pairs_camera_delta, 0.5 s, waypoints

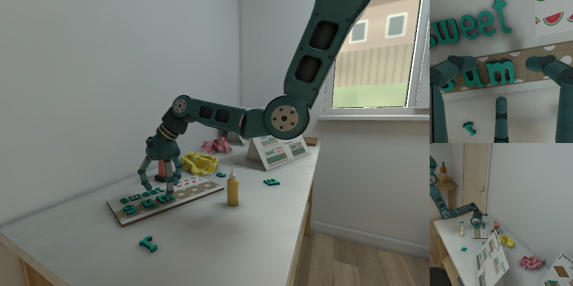R -152 131 611, -2 98 22, 100 2 -2, 74, tips 0 -46 152, 39 23 152, -39 23 152. Base. Camera 287, -3 -98 -19

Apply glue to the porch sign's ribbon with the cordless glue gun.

position x=+1 y=-34 z=+30 rotation rx=+21.7 ry=-23.0 rz=+16.3 grip=+2 thumb thumb_x=+0 thumb_y=+0 thumb_z=+0 index index_x=+0 index_y=+1 index_z=+0 middle middle_x=+0 middle_y=+0 middle_z=+0 | base forward=+0 left=+0 turn_left=+0.0
